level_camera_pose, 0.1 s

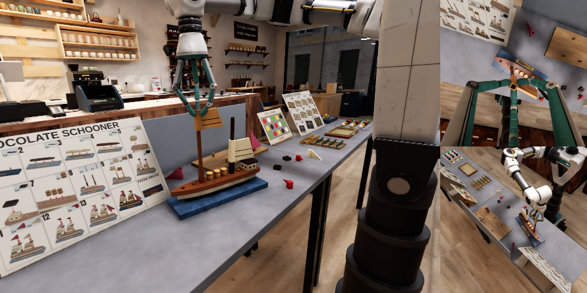R -67 93 635, 2 100 4, 84 -4 54, 15, tips 0 -13 198, 12 7 198, -12 7 199. Base. Camera 386, -1 30 95, 100 3 0
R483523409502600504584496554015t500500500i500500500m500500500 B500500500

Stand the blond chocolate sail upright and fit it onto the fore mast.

R483524409502600504584496554000t500507498i486494495m514495495
